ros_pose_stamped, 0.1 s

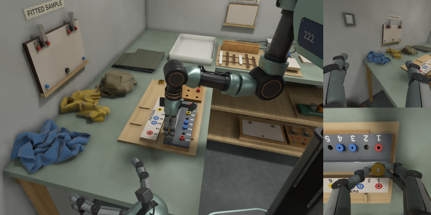R 407 -223 72, 0 -1 -100, 31 95 -1, 34, tips 0 -26 146, 12 25 146, -12 25 147. L 593 103 229, 63 -77 -7, -77 -63 -5, 126, tips 0 75 145, 12 -74 147, -12 -74 147. Base. Camera 525 388 635, -10 -79 -60, -99 11 3
right_pose: {position: {x: 0.4073, y: -0.2234, z: 0.0722}, orientation: {x: -0.155, y: -0.988, z: 0.003, w: 0.000}}
right_gripper: {position: 0.0335}
right_thumb: {thumb_x: 0.0000, thumb_y: -0.0259, thumb_z: 0.1456}
right_index: {index_x: 0.0115, index_y: 0.0248, index_z: 0.1462}
right_middle: {middle_x: -0.0115, middle_y: 0.0246, middle_z: 0.1466}
left_pose: {position: {x: 0.5932, y: 0.1034, z: 0.2293}, orientation: {x: 0.653, y: -0.330, z: 0.624, w: 0.274}}
left_gripper: {position: 0.1261}
left_thumb: {thumb_x: 0.0000, thumb_y: 0.0751, thumb_z: 0.1454}
left_index: {index_x: 0.0115, index_y: -0.0741, index_z: 0.1465}
left_middle: {middle_x: -0.0115, middle_y: -0.0741, middle_z: 0.1465}
base: {forward: 0.0000, left: 0.0000, turn_left: 0.000}

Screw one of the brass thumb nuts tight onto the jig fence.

right_pose: {position: {x: 0.4084, y: -0.2233, z: 0.0718}, orientation: {x: 0.098, y: -0.995, z: 0.003, w: 0.000}}
right_gripper: {position: 0.0332}
right_thumb: {thumb_x: 0.0000, thumb_y: -0.0252, thumb_z: 0.1455}
right_index: {index_x: 0.0115, index_y: 0.0247, index_z: 0.1462}
right_middle: {middle_x: -0.0115, middle_y: 0.0248, middle_z: 0.1467}
left_pose: {position: {x: 0.5932, y: 0.1037, z: 0.2293}, orientation: {x: 0.653, y: -0.330, z: 0.624, w: 0.274}}
